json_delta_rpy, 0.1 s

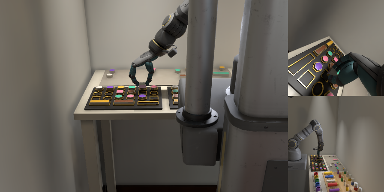R 312 305 49, 1 0 -100, -5 100 0, 19, tips 13 24 104, 18 55 105, 3 55 105. Base. Camera -618 224 430, 91 7 -42, 7 -100 -2

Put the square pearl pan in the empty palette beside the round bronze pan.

{"arm": {"position": {"x": -0.3, "y": -0.3, "z": -2.6}, "grip": 0.05}}
